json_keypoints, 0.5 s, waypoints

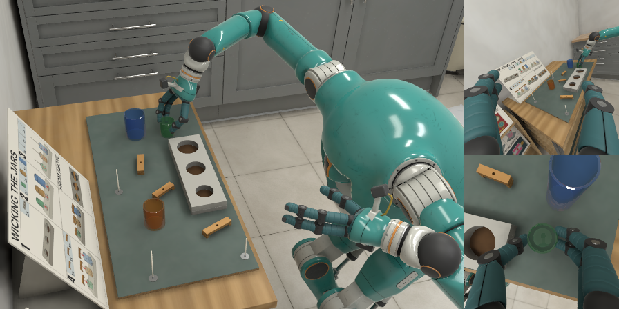R 504 -356 49, 45 12 -89, 26 -96 0, 39, tips 0 -28 146, 12 28 147, -12 28 147. L 386 295 312, 61 -79 -7, -76 -56 -33, 126, tips 0 75 145, 12 -74 147, -12 -74 147. Camera 784 960 1040, -26 -73 -64, -95 31 4
{"right": {"points": [450.6, -370.5, 155.2, 496.5, -327.8, 48.8, 511.9, -384.3, 48.8], "thumb": [0.0, -28.0, 145.9], "index": [11.5, 27.9, 146.8], "middle": [-11.5, 27.5, 146.8]}, "left": {"points": [312.6, 389.6, 320.6, 330.0, 254.0, 288.3, 441.4, 335.6, 336.0], "thumb": [0.0, 75.1, 145.5], "index": [11.5, -74.1, 146.5], "middle": [-11.5, -74.1, 146.5]}}

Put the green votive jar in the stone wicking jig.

{"right": {"points": [449.9, -358.8, 184.4, 496.3, -322.0, 78.0, 509.4, -361.9, 78.2], "thumb": [0.0, -16.0, 142.2], "index": [11.5, 19.4, 144.7], "middle": [-11.5, 19.0, 144.7]}}
